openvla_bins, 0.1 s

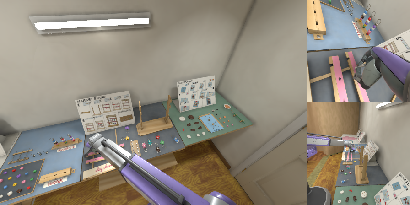R -433 358 876, 5 79 62, -85 -29 44, 0, tips 18 38 104, 19 55 103, 7 33 76, -8 29 68, -17 31 61. Base. Camera 877, 0 -74 -67

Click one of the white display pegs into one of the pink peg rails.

128 129 129 128 128 128 0 128 128 128 128 128 128 128 128 128 128 128 128 128 128 128 128 128 128
